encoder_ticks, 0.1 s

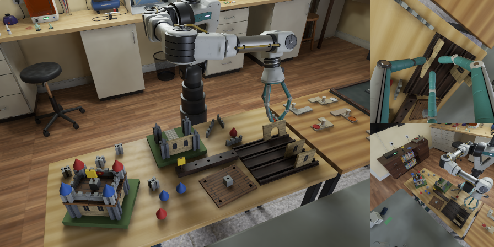R joints 102 18 -98 99 -103 84 -88, 538 43 94, 32 -5 -95, 93 -16 32, 31, tips 0 -22 199, 19 11 200, -19 11 200. Torso joints 276. Base. Camera 1082 -665 720, -69 38 -61, 51 86 -4
3208,2255,937,3171,870,3000,1045,31,0,-22,199,19,11,200,-19,11,200,276,0,0,2048

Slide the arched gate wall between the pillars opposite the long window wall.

3195,2252,928,3159,857,2988,1038,11,0,-16,197,11,6,197,-11,6,197,276,0,0,2048
